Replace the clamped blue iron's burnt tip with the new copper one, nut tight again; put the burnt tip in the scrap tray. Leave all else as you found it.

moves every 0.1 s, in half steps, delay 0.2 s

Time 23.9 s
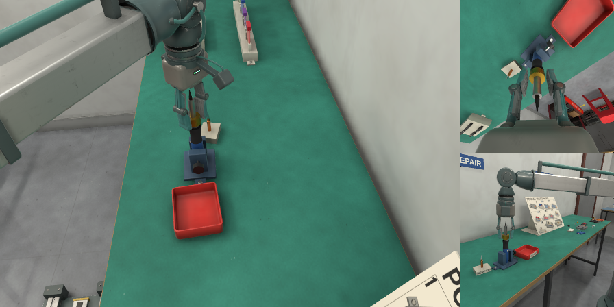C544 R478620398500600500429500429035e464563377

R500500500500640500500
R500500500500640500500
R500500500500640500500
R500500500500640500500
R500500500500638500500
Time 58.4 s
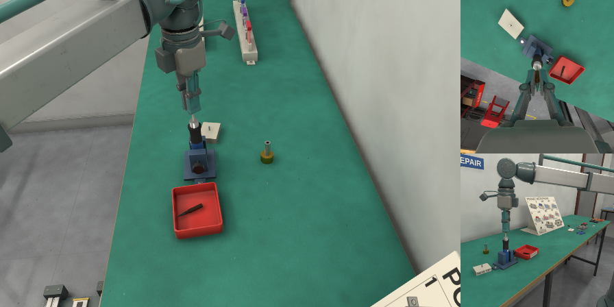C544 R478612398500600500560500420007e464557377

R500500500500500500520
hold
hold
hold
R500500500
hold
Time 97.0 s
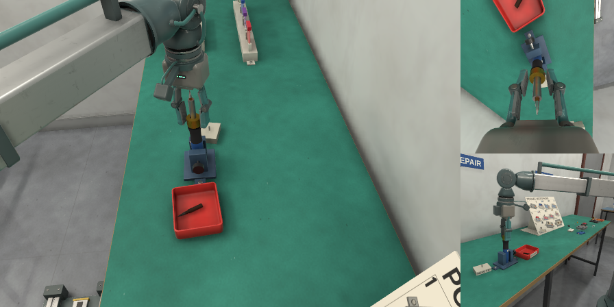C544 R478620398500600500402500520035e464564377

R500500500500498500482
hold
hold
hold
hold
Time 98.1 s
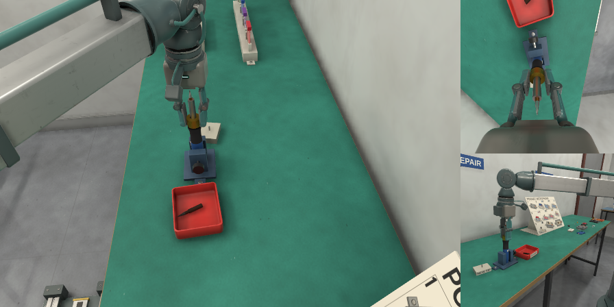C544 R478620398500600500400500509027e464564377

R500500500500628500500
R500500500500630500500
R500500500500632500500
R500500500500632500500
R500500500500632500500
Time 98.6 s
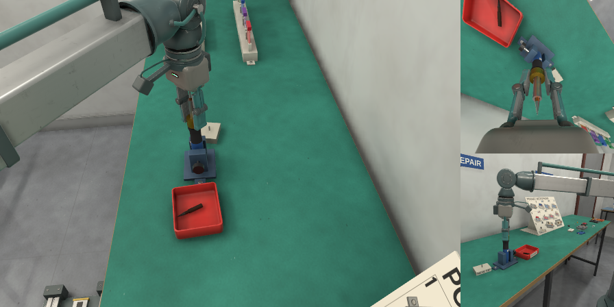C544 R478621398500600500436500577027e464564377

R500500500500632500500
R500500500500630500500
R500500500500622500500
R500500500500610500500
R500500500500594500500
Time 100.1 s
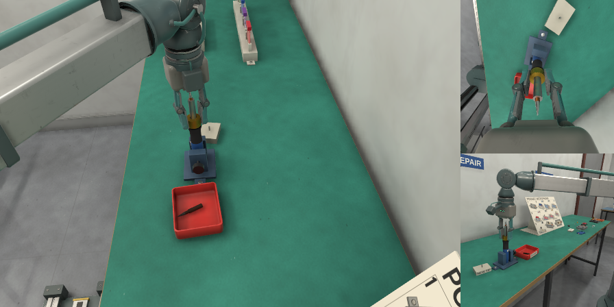C544 R478621398500600500593500538027e464564377

R500500500500518500500
R500500500500522500500
R500500500500522500500
R500500500500520500500
R500500500500518500500
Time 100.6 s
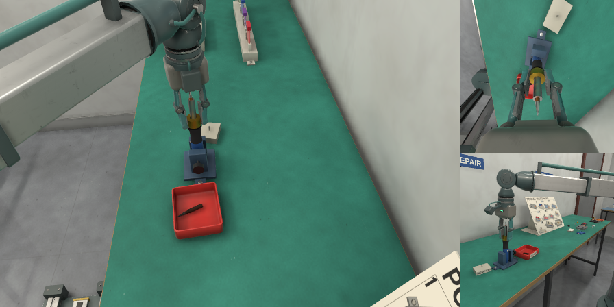C544 R478621398500600500595500530027e464564378

R500500500500516500500
hold
R500500500500508500500
hold
hold
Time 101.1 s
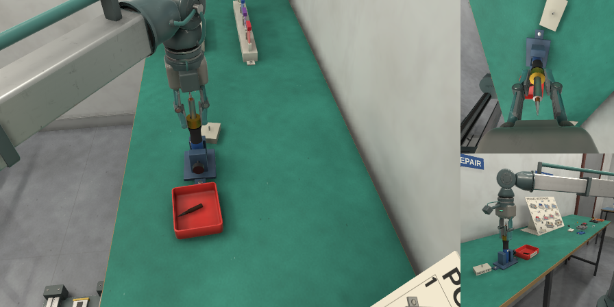C544 R478621398500600500598500521027e464564378

R500500500500504500517
hold
hold
hold
hold
hold
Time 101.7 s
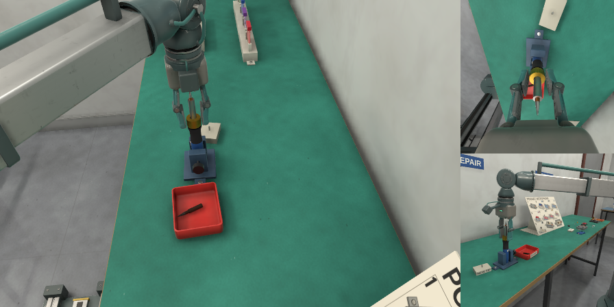C544 R478621398500600500598500519037e464564378

R500498500
R500488500
R500474500500500500540
R500448500500500500540
R499424498500500500540
R500402500500500500540
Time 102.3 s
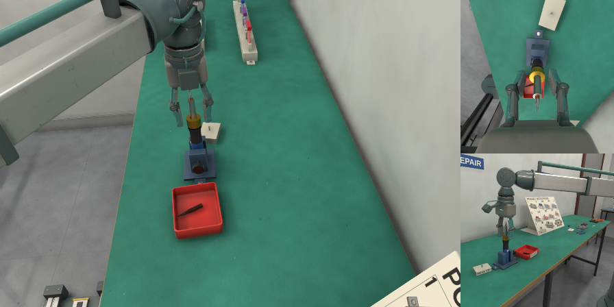C544 R478619398500600500598500518044e464563378

R500390500500500500536
R500398500
R500414500
R500438500
R500460500
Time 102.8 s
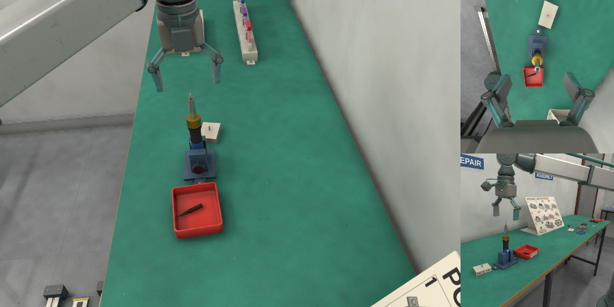C544 R478599398500600500598500518096e464545378

R500476500
R500488500
R500494500
hold
hold
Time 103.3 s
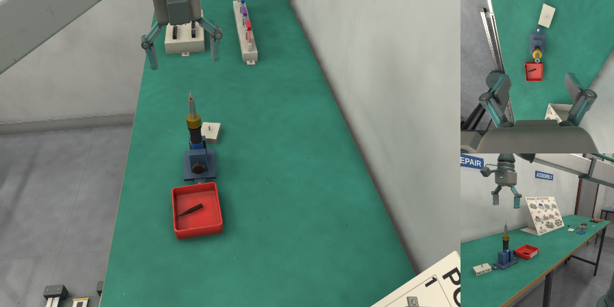C544 R478590398500600500598500518096e464537378

hold
hold
hold
hold
hold
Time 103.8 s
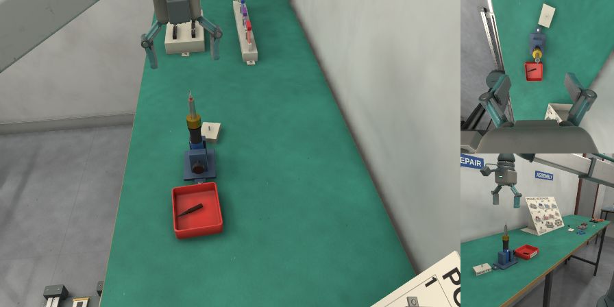C544 R478589398500600500598500518096e464536378

hold
hold
hold
hold
hold
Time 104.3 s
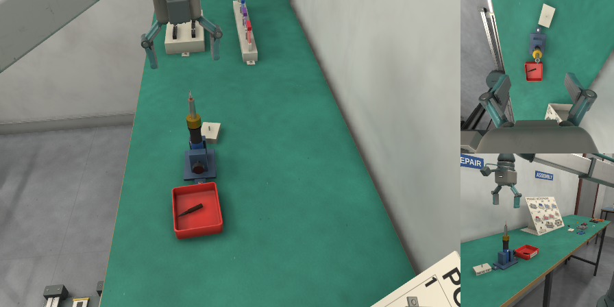C544 R478589398500600500598500518096e464536378

done
